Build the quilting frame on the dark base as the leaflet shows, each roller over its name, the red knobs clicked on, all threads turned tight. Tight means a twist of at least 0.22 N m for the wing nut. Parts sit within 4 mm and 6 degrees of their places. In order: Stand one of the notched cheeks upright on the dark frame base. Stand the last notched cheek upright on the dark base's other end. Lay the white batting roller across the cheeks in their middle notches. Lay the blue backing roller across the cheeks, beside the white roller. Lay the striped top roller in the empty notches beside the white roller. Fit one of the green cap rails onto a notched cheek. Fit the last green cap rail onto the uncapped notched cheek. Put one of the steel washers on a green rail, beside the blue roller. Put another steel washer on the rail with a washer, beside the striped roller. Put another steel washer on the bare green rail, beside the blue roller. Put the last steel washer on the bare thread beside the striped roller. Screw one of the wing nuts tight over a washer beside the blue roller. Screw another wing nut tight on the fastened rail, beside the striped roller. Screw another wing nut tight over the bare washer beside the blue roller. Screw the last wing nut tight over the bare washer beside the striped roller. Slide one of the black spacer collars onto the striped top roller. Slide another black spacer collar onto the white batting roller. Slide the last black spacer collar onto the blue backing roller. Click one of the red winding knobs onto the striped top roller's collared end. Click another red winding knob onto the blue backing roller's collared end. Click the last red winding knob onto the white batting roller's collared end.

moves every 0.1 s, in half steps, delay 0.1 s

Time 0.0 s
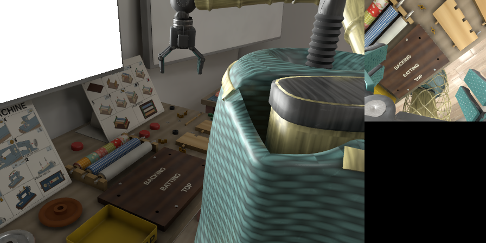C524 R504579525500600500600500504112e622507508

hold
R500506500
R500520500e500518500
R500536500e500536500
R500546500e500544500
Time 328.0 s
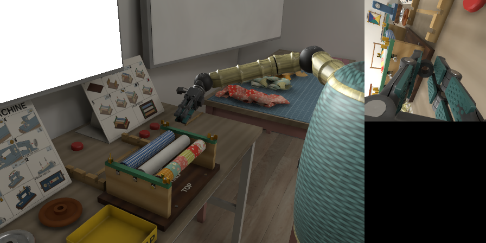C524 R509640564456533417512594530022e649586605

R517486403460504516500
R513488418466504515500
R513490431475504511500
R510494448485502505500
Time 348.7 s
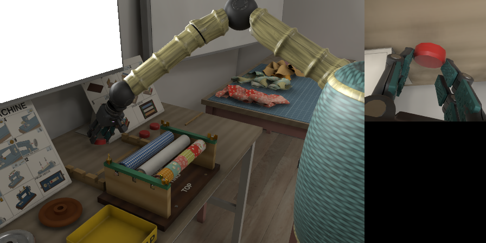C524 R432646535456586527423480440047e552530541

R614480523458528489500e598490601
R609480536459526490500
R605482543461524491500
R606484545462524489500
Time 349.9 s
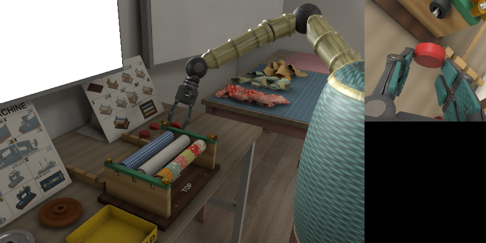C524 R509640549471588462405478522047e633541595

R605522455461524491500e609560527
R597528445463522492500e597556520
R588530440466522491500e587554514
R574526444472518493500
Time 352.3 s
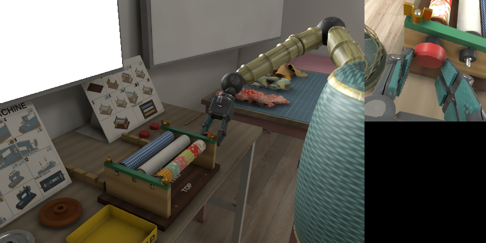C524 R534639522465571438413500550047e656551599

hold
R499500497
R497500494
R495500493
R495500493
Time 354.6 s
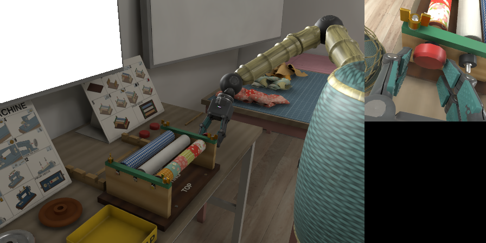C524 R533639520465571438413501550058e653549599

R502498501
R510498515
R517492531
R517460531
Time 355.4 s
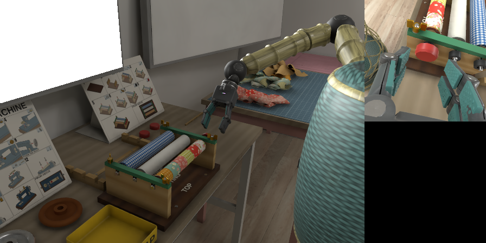C524 R537623527465571439413500550058e667546597

R501452503
R500478500
R500494500
hold
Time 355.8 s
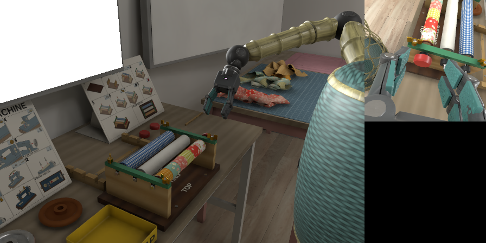C524 R537614527465571439413501550058e669544596

hold
hold
hold
R497500501501502498500e499506502
R496502502499504497500
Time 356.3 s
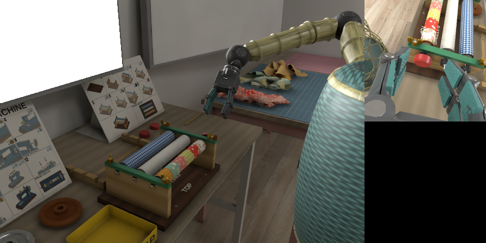C524 R537614527465571439414501550058e669545596

R494504503499506495500
R493504505498508492500
R492504507497510489500
R490506508495514488500e488496500
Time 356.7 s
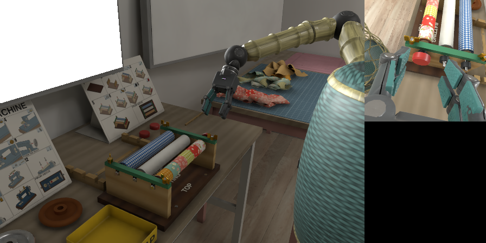C524 R536615529466572440417507555058e667543596

R489508510495516485500e486496501
R486510513496516484500e481494501
R483510513497518482500e481490501
R483510513495522481500e478490499
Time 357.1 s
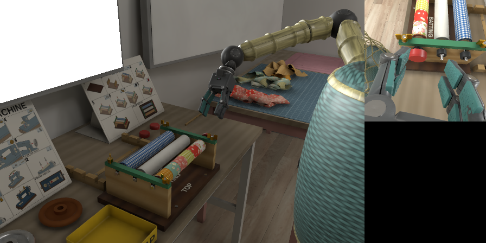C524 R533617532467574441426519565058e663542596

R484512516494524478500e476486498
R482514519495524476500e473488498
R479514520495526476500e470488499
R477514519494530475500e469488498
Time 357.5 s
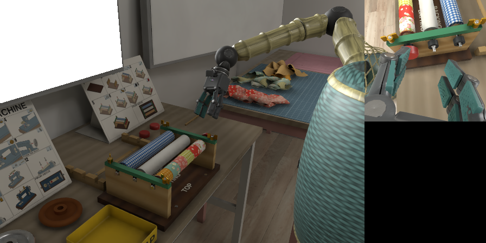C524 R529620536470577444445534576058e657540595

R476514521495532474500e465486496
R476516521496534472500e466484494
R475516523496536472500e464484495
R475516523496536472500e464484495
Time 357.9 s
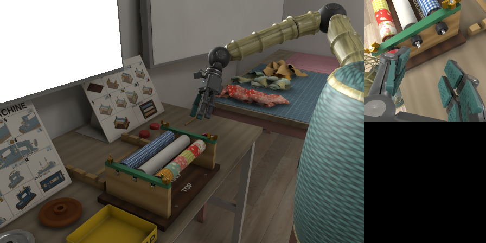C524 R523624541473581448474546585058e650537595

R474518524494538471500e460484493
R473520526495540469500e460486493
R473518526497542470500e458486492
R471516525498544471500e459484490
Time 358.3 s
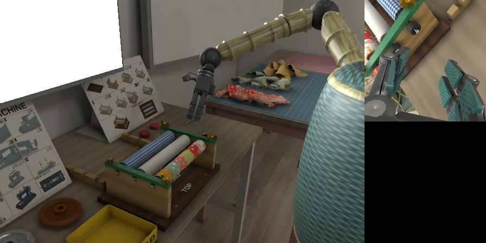C524 R518628547477585452512551585058e641534593

R471516525498546471500e458484489
R470518527498546471500e455488490
R470518527498546471500e456486488
R470518527498548471500e454486487
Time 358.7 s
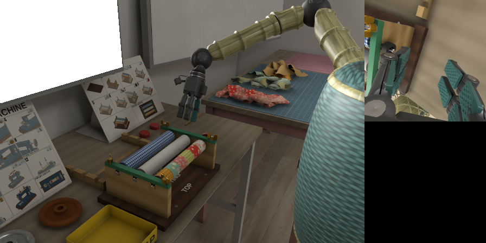C524 R512631552480588458547546575058e634531591

R470516527499550474500e455486485
R470516527501550475500e455488485
R471516525501550475500e454490484
R470514524502550476500e452490483
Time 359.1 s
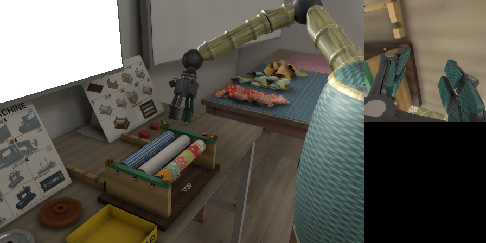C524 R505636559485592465583531546058e621528587

R470512524502550476500e455490483
R470512524503550479500e455490483
R471514522505550480500e456492481
R472512521504550481500e456492481
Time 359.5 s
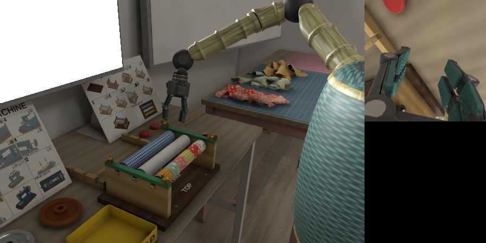C524 R498639564489595472598515511058e610527584

R470510520504550481500e458494480
R470508520506548482500e458494480
R473508519506548485500e460496481
R473506519507548488500e461494480
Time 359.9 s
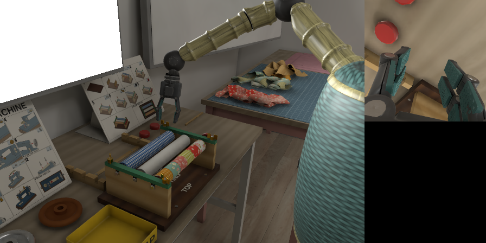C524 R492641569493597479597502474058e601526579

R472506516507544488500e461496480
R473506514506542490500e463498481
R473506514506542490500e465498480
R476504514506542490500e465498480
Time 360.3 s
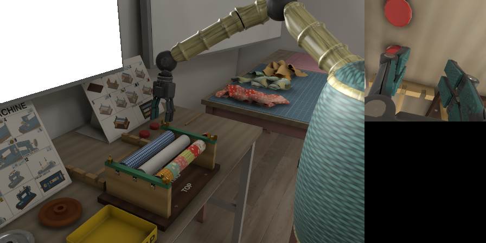C524 R486642573495599486582495443058e593526575

R477502512507538492500e469498482
R476502509507536495500e472498481
R479502508507534495500e473498482
R479500508506532494500e473500482
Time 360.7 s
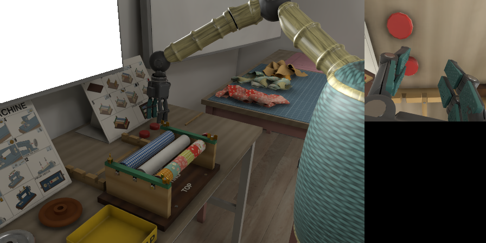C524 R481643575498600491563495422058e586526571

R480500507505530496500e475500483
R482502508506528497500e479500485
R484500507505526499500e480498486
R486500504505522499500e482500487
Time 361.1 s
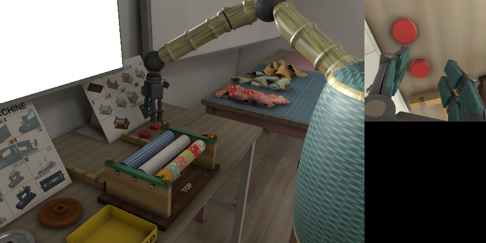C524 R477643577499600496544497410058e581526568

R486500504504520498500e484502488
R487500502504518498500e484502491
R490500501503514499500e488500493
R492498502503512499500e492500493
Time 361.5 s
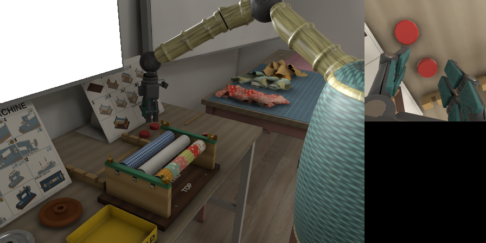C524 R474643577500600498531498405058e578526566

R495498501503510499500
R496500500502506501500
R496500500502504501500
hold
